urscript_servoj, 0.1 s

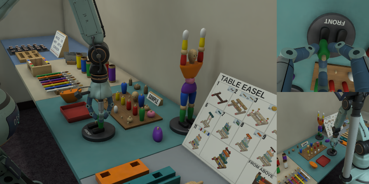R joints 3 33 124 1 17 -94, 379 -25 84, -1 0 -100, 1 100 0, 19, tips 0 -16 146, 16 9 146, -16 9 146. Torso joints 287. Base. Camera 318 -963 593, 20 90 -40, 98 -20 2
servoj([0.0609, 0.5734, 2.1608, 0.0152, 0.2888, -1.6323])
rq_move(221)
set_thumb([0.000, -0.016, 0.146])
set_index([0.016, 0.009, 0.146])
set_middle([-0.016, 0.009, 0.146])
set_torso([0.287])
set_base([0.000, 0.000, 0.0000])

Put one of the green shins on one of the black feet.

rq_move(245)
set_thumb([0.000, -0.015, 0.146])
set_index([0.016, 0.009, 0.147])
set_middle([-0.015, 0.009, 0.146])
